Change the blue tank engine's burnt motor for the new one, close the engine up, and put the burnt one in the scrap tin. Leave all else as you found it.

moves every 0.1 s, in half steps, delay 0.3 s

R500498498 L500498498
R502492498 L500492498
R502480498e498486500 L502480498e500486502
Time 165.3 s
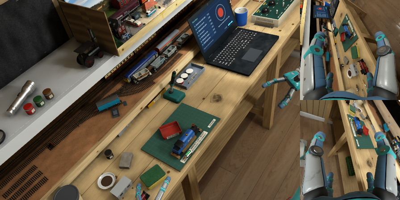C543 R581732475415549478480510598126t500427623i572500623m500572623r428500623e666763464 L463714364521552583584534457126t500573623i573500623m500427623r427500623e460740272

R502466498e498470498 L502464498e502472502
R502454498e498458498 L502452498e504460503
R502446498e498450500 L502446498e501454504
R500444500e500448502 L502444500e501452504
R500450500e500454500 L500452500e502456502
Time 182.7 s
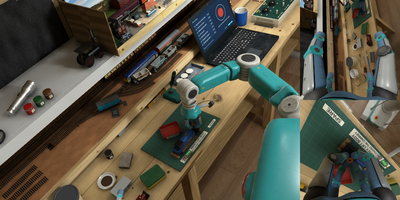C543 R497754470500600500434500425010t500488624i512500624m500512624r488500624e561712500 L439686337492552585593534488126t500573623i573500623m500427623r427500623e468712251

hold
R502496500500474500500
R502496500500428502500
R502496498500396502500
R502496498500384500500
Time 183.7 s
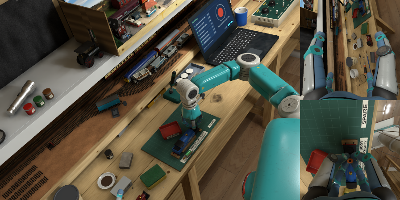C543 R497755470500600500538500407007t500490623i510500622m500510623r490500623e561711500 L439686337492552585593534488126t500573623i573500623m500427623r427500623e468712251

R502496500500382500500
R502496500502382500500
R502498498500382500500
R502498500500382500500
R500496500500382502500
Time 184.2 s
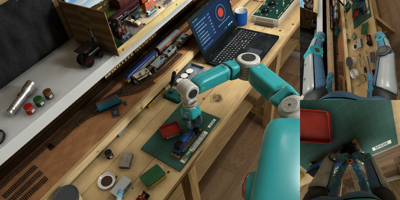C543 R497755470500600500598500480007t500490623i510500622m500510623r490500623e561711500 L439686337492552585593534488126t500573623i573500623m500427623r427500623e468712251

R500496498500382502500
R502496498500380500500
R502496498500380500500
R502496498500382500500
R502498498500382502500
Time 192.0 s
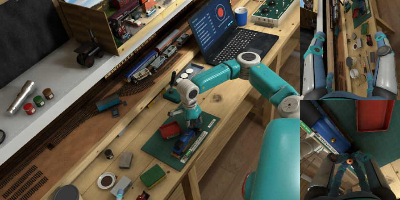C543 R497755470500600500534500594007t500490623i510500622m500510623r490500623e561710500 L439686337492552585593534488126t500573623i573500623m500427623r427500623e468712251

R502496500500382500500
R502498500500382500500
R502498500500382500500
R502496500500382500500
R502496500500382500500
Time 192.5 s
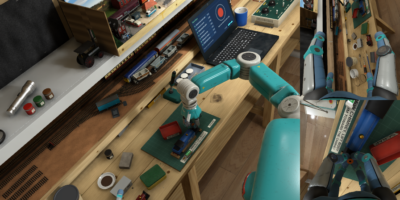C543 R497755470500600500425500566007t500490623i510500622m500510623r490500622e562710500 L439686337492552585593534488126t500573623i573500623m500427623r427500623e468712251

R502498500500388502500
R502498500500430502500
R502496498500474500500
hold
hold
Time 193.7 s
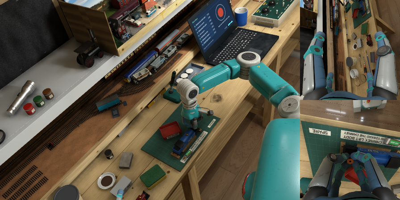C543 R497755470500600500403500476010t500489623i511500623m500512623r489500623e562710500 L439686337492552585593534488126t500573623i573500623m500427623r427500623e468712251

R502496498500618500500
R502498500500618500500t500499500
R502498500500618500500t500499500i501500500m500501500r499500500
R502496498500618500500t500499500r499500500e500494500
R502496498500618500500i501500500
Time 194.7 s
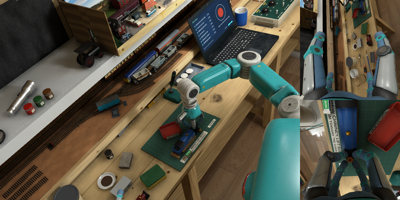C543 R497754470500600500517500598019t500484623i516500623m500516623r484500623e562709500 L439686337492552585593534488126t500573623i573500623m500427623r427500623e468712251

R502496500500618500500
R502498498500618500500
R500498498500618500500
R500498500500618500500e498496500
R502498500498618500500
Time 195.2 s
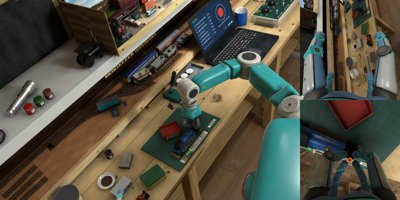C543 R497754470500600500595500530020t500483623i517500623m500516623r484500623e562710500 L439686337492552585593534488126t500573623i573500623m500427623r427500623e468712251

R502496500500618500500
R502496498500618500500
R500496498500618500500
R502498500500618500500
R502498500500618500500
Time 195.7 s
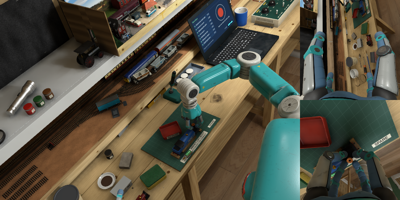C543 R497754470500600500570500429020t500483623i517500623m500516623r484500623e562709500 L439686337492552585593534488126t500573623i573500623m500427623r427500623e468712251

R502498498500618500500
R500500498498618500500
R500502500498610500500
R502502500500570498500
hold
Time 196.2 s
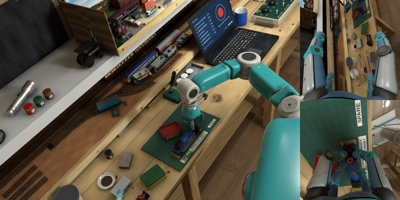C543 R497754470500600500469500405020t500483623i517500623m500516623r484500623e562710500 L439686337492552585593534488126t500573623i573500623m500427623r427500623e468712251

R502496498500504500500
hold
hold
Rt500503500i496500500m500496500r504500500
Rt500504500i495500500m500495500r505500500
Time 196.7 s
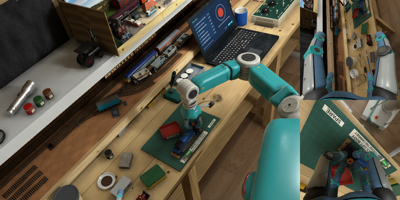C543 R497755470500600500433500426020t500483623i517500623m500516623r484500623e561711500 L439686337492552585593534488126t500573623i573500623m500427623r427500623e468712251

Rm500495500
Rt500504500i495500500m500495500r505500500
Rt500504501i495500500r505500500
Rt500504501i495500500m500499500r501500500
Rt500501499i497500498m500496498r503500498
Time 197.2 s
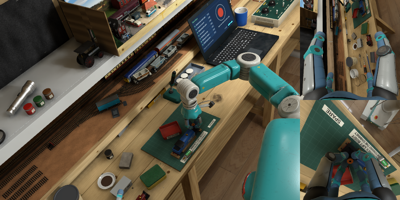C543 R497755470500600500433500426012t500487623i512500623m500512624r488500623e561711500 L439686337492552585593534488126t500573623i573500623m500427623r427500623e468712251

Rt500504497i492500495m500491495r508500495
R500500500t500507495i488500492m500486492r514500492
Rt500508495i486500492m500484491r515500492
R502496500500492500500
R502496500500452500500m500486493
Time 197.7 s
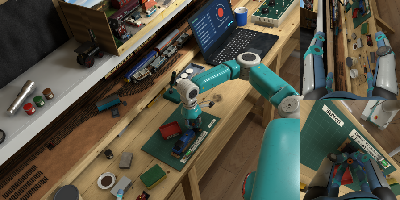C543 R497755470500600500433500426008t500490622i510500623m500510623r489500623e561711500 L439686337492552585593534488126t500573623i573500623m500427623r427500623e468712251

R502496500500408500500
R502496500500386502500r513500493
R502496500500382502500
R502496500500382500500
R502496498502382500500
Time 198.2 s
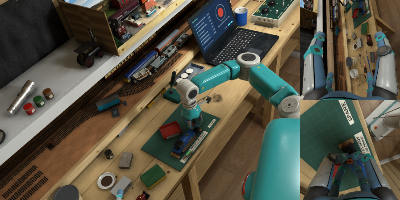C543 R497755470500600500494500400007t500490622i510500623m500510623r490500623e562711500 L439686337492552585593534488126t500573623i573500623m500427623r427500623e468712251

R502496498502382502500
R502496500500382502500
R502496500500382500500
R502498500500382500500
R502496500500382500500
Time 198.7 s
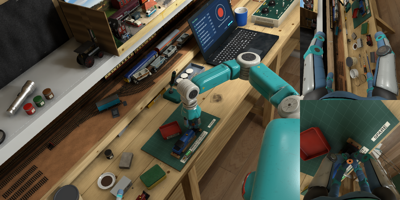C543 R497755470500600500580500440007t500490622i510500623m500510623r490500623e562710500 L439686337492552585593534488126t500573623i573500623m500427623r427500623e468712251

R502496498500380500500
R502496498500380502500
R502496500500382502500
R502498500500382500500
R502498500500382500500
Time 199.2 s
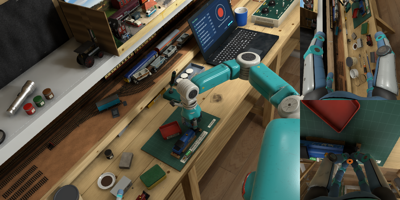C543 R497755470500600500584500553007t500490622i510500623m500510623r490500623e562710500 L439686337492552585593534488126t500573623i573500623m500427623r427500623e468712251

R502496500500382500500
R502496500500382502500
R502498498500382502500
R502496498500382500500
R502496500500382500500
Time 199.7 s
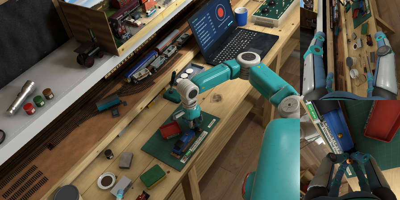C543 R497755470500600500502500600007t500489622i510500623m500510623r490500623e562710500 L439686337492552585593534488126t500573623i573500623m500427623r427500623e468712251

R502498500500382500500
R502498500500382500500
R502496500500380500500
R502496500500382500500
R502496500500390502500
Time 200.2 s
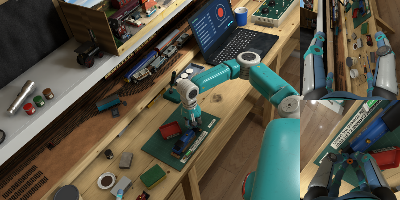C543 R497755470500600500412500548007t500490622i510500623m500510623r490500623e561710500 L439686337492552585593534488126t500573623i573500623m500427623r427500623e468712251

R502496500500430500500
R502498500500474500500
hold
hold
Rt500506497i490500495m500490495r510500495
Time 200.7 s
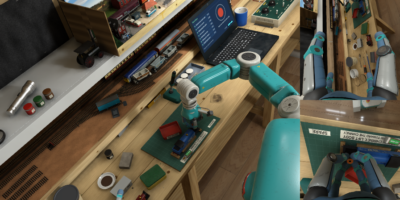C543 R497755470500600500403500475007t500490622i510500623m500510623r490500623e561710500 L439686337492552585593534488126t500573623i573500623m500427623r427500623e468712251

Rt500502499i497500498m500496498r503500498
R502496500t500499500i501500500m500501500r499500500
R502496500500510500500t500498500i502500500m500502500r498500500
R502494500500550500500t500497500i503500500m500503500r497500500
R502494498500592500500t500496500i503500500m500503500r496500500
R502494498500614500500m500503500e500494500
R500496498500618500500t500499500
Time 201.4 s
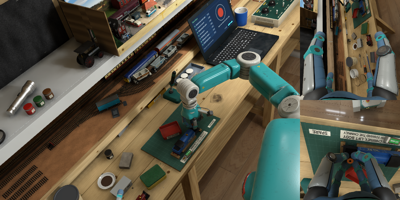C543 R497754470500600500400500500013t500487622i513500623m500513624r487500623e562710500 L439686337492552585593534488126t500573623i573500623m500427623r427500623e468712251

R500496500500618500500t500499500i502500500m500503500r498500500
R502498500500618500500
R502498500500618500500
R502498498500618500500t500499501i501500500
R500496498500618500500
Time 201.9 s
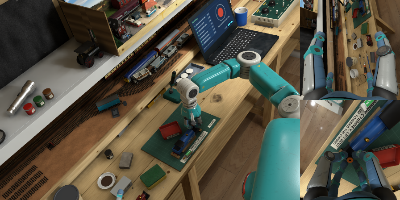C543 R497754470500600500454500589019t500484622i516500623m500516624r484500623e562709500 L439686337492552585593534488126t500573623i573500623m500427623r427500623e468712251

R500496498500618500500
R502498500500618500500
R502498500500618500500e500496500
R502496498500618500500
R502496498500618500500
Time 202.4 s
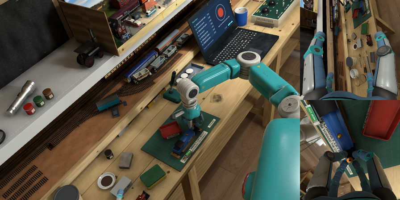C543 R497754470500600500548500588021t500483623i516500623m500517624r484500623e562709500 L439686337492552585593534488126t500573623i573500623m500427623r427500623e468712251

R502498500500618500500
R500498500500618500500
R500498498500618500500
R502498498500618500500
R502496500500618500500
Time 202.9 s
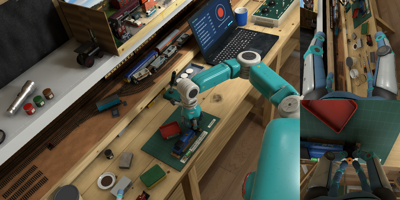C543 R497754470500600500600500497021t500483623i516500623m500517624r484500623e562709500 L439686337492552585593534488126t500573623i573500623m500427623r427500623e468712251

R502496500500618500500
R502498498500618500500e498492500
R502498498500618500500
R500496500500618500500
R500498500498618500500
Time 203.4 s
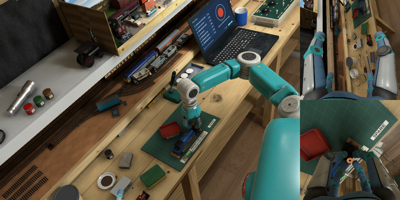C543 R497754470500600500544500410021t500483623i516500623m500517624r484500623e562709500 L439686337492552585593534488126t500573623i573500623m500427623r427500623e468712251

R502500498498618500500
R502502498500610500500
R502500500500570500500
hold
R500498500500504500500
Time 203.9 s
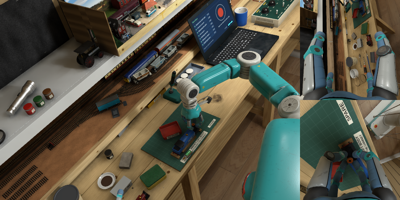C543 R497754470500600500442500419021t500483623i516500623m500517624r484500623e562709500 L439686337492552585593534488126t500573623i573500623m500427623r427500623e468712251

hold
Rt500505500i495500500m500495499r504500500
Rt500506500m500494500r505500500
Rt500506500i494500500
Rt500506500i494500500m500494500r505500500
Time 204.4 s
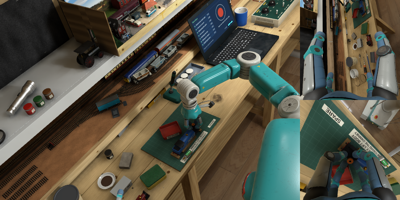C543 R497755470500600500433500426019t500484624i516500623m500516624r484500623e562709500 L439686337492552585593534488126t500573623i573500623m500427623r427500623e468712251

Rt500501499i494500499m500494499r505500500
Ri499500499m500499499r503500500
Rt500506497i493500496m500493496r505500497
Rt500510496i488500494m500489494r510500494
R502498498500492500500t500512494i484500491m500485491r513500491
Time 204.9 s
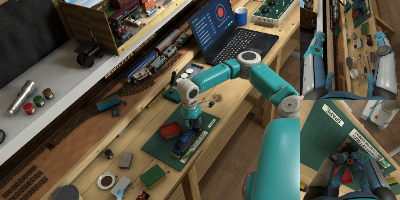C543 R497755470500600500433500426010t500488624i512500624m500512624r489500624e562709500 L439686337492552585593534488126t500573623i573500623m500427623r427500623e468712251

R502496498500452500500m500485492
R502496498500408500500t500510495i486500492
R500496500500386500500r512500493
R500496500500382500500
R502496500500382502500
R502496498500382502500
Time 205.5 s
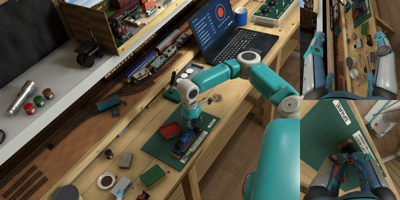C543 R497755470500600500483500401007t500491623i510500623m500510623r490500622e561709500 L439686337492552585593534488126t500573623i573500623m500427623r427500623e468712251

R502496498502382502500
R502496500502382500500
R502496500500382500500
R502496500500382500500
R502496500500382500500
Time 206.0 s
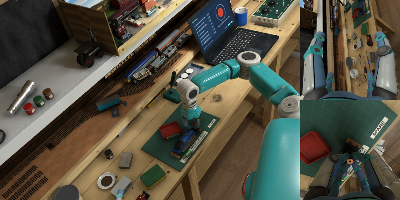C543 R497755470500600500580500440007t500490624i510500623m500510623r490500622e562709500 L439686337492552585593534488126t500573623i573500623m500427623r427500623e468712251

R502496498500380500500
R502496500500380500500
R502496500500382502500
R502496500500382502500
R502496500500382500500
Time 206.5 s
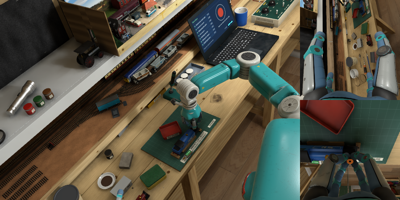C543 R497755470500600500590500544007t500490624i510500623m500510623r490500622e561709500 L439686337492552585593534488126t500573623i573500623m500427623r427500623e468712251

R502496500500382500500
R502494500500382500500
R502494500500382500500
R502496500500382500500
R502498498500382500500
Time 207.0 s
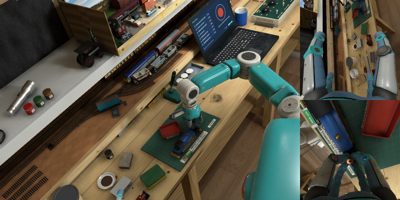C543 R497754470500600500513500599007t500490624i510500623m500510623r490500622e562709500 L439686337492552585593534488126t500573623i573500623m500427623r427500623e468712251

R502496498500382500500
R502496500500382500500
R502496500500382500500
R502496498500382500500
R502496498500388500500
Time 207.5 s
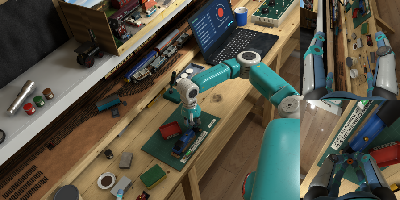C543 R497754470500600500412500548007t500490624i510500623m500510623r490500622e562709500 L439686337492552585593534488126t500573623i573500623m500427623r427500623e468712251

R500496498500430500500
R500498500500474500500
hold
hold
R502494498
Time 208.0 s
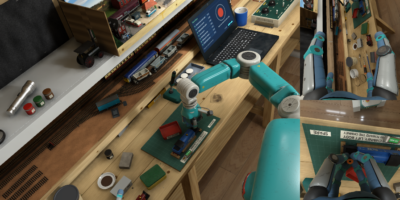C543 R497754470500600500403500475007t500490624i510500623m500510623r490500622e561709500 L439686337492552585593534488126t500573623i573500623m500427623r427500623e468712251

R502490498
hold
hold
hold
R487484493500506500500
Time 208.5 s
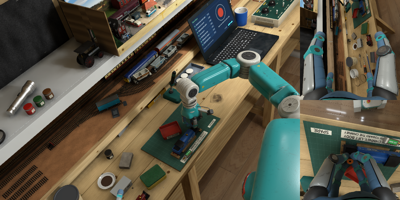C543 R497753470500600500403500475007t500490624i510500623m500510623r490500622e561708500 L439686337492552585593534488126t500573623i573500623m500427623r427500623e468712251

R470470484500512500500t500511493r511500494
R446472473500520500500
R431484465500528500500
R428492462500532500500
R431496465502534502500
R437498468502534502500
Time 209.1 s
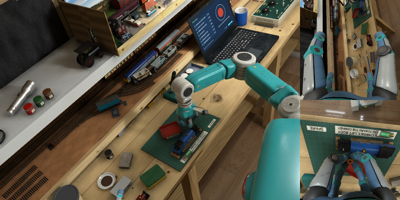C543 R488749466501600500401501486007t500491623i510500623m500510623r490500622e550708495 L439686337492552585593534488126t500573623i573500623m500427623r427500623e468712251

R439500468500532500500
R439510468500532500500
R441522468500534502500
R448540474500532502500
R461554478500528500500
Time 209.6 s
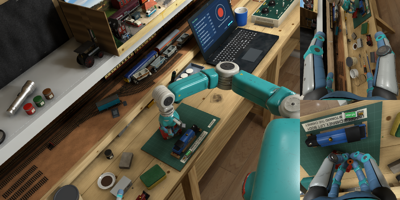C543 R470749457501600500401501517007t500491623i510500623m500510623r490500622e533709484 L439686337492552585593534488126t500573623i573500623m500427623r427500623e468712251

R478554488502520500500
R493546495502512502500
R500534498500506502500
R502524498
R500512498t500510495
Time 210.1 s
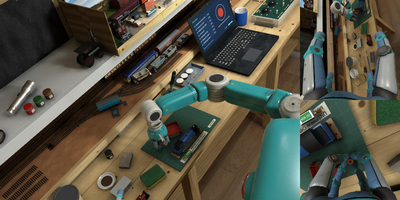C543 R459763452500600500409500542007t500491623i510500623m500510623r490500622e526715476 L439686337492552585593534488126t500573623i573500623m500427623r427500623e468712251

hold
hold
Rt500508496i490500495m500489495r509500496
R502498500t500503499i496500499m500496499r503500499
Rt500499500i501500500m500501500r499500500
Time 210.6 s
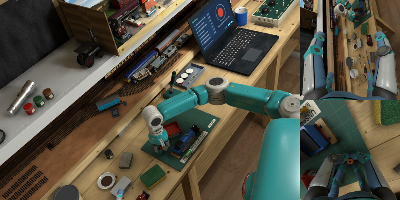C543 R459766452500600500409500542007t500490623i510500623m500510623r490500622e526716476 L439686337492552585593534488126t500573623i573500623m500427623r427500623e468712251

Rt500498500i502500500m500502500r498500500
Rt500497499i503500499m500503499r497500499
R502496500t500496499i504500499m500504499r496500499
R502482500t500486499i514500499m500513499r488500500
R504464499498506502500t500480500i520500500m500520500r480500501
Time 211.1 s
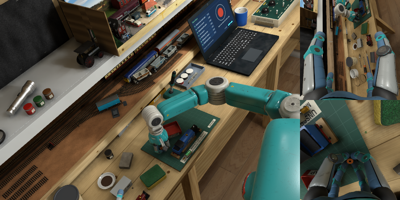C543 R459766452500600500409500542010t500489624i512500624m500512624r488500623e526716476 L439686337492552585593534488126t500573623i573500623m500427623r427500623e468712251

R510446500493526505500t500478500i523500500m500523500r477500501
R522440502489546506500m500517501r484500501
R537446507484558507500r491500500
R549458507480566506500i504500500m500504500
R558472507479570504500
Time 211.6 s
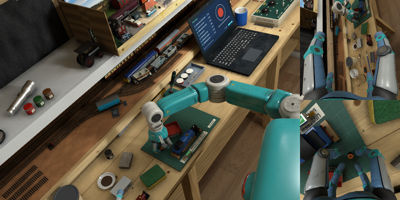C543 R461756452497600496418500558056t500465623i534500623m500534623r466500623e529713480 L439686337492552585593534488126t500573623i573500623m500427623r427500623e468712251

R562482506477568504500
R564490506477564502500
R562494508478558500500
R552498504482542499500
R540498504488526498500
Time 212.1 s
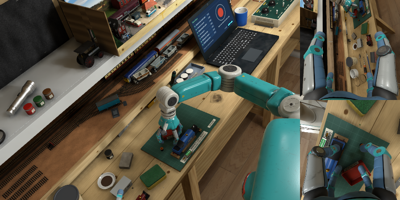C543 R476750453485597482466512593063t500462623i538500623m500538623r462500623e547715493 L439686337492552585593534488126t500573623i573500623m500427623r427500623e468712251

R522498502494512497500
hold
R500496498500500500500
R500496498
R502500498
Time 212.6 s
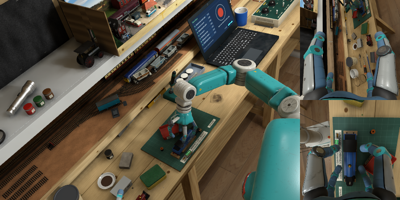C543 R484750454482596477488521597063t500462623i538500623m500538623r462500623e557716498 L439686337492552585593534488126t500573623i573500623m500427623r427500623e468712251

R500518500
R500534500
R500538498
R502534498
R502520498
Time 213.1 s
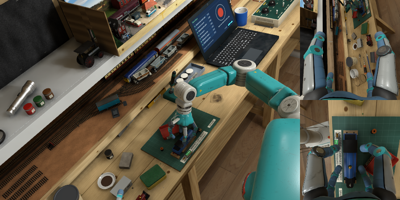C543 R484755454482596477488521597063t500462623i538500623m500538623r462500623e557718498 L439686337492552585593534488126t500573623i573500623m500427623r427500623e468712251

hold
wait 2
Rt500508500i492500500m500492500r509500500
Rt500511500i489500500m500488500r512500500
Rt500512500i488500500m500488500r512500500
Rt500508500i498500500m500494500r508500500
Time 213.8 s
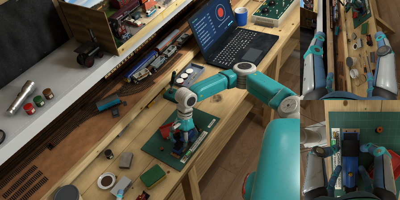C543 R484759454481596477488521597062t500462623i538500623m500538623r463500623e557720497 L439686337492552585593534488126t500573623i573500623m500427623r427500623e468712251

Rt500502499i495500498m500495498r505500498
Rt500505497i489500496m500489496r510500496
Rt500507496i485500495m500485494r513500494
Rt500508497m500487495
R502490500
R502478500i488500496m500488496
